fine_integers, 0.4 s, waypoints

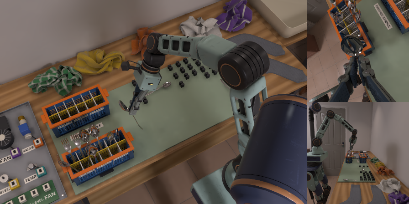R 434 214 1095, -17 46 -87, 94 -20 -29, 5. Base. Camera -107 456 2134, 44 -27 -86, -49 -87 2
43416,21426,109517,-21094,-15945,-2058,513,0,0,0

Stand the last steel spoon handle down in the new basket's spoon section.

38466,34788,110305,-16662,-19363,-5902,1,-5,-13,0
